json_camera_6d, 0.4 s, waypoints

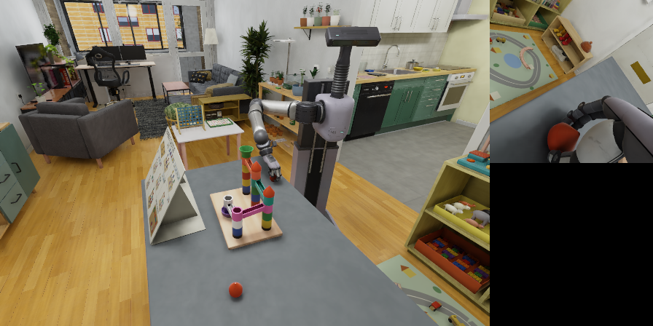R 140 69 1128, 0 87 50, 53 42 -74, 31, tips 13 16 104, 20 60 105, 5 60 105, -8 34 54. Base. Camera 636, 0 -87 -49
{"arm": {"position": [0.140, 0.069, 1.128], "rotation": [0.848, -0.266, 0.459, 0.531, 0.422, -0.735], "gripper": 0.031, "thumb": [0.013, 0.016, 0.104], "index": [0.020, 0.060, 0.105], "middle": [0.005, 0.060, 0.105], "ring": [-0.008, 0.034, 0.054]}, "base": [0.000, 0.000, 0.000]}

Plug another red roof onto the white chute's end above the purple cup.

{"arm": {"position": [0.139, 0.069, 1.128], "rotation": [0.848, -0.267, 0.458, 0.530, 0.420, -0.736], "gripper": 0.015, "thumb": [0.015, 0.042, 0.097], "index": [0.018, 0.047, 0.102], "middle": [0.004, 0.047, 0.101], "ring": [-0.008, 0.034, 0.051]}, "base": [0.000, 0.000, 0.000]}
